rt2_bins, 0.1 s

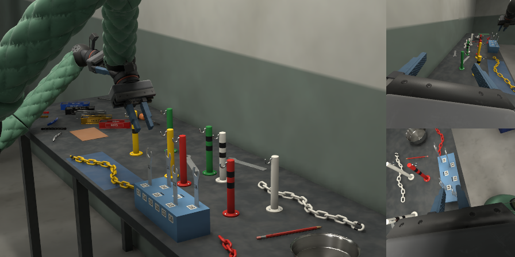R 455 -452 226, -24 -63 -74, -93 36 0, 26. L 896 91 255, 3 -100 -7, -96 -1 -29, 110. Camera -685 -1594 698, 73 62 -29, 64 -76 -2

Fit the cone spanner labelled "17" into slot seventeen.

0 132 137 136 128 128 128 195 128 128 128 128 128 128 0
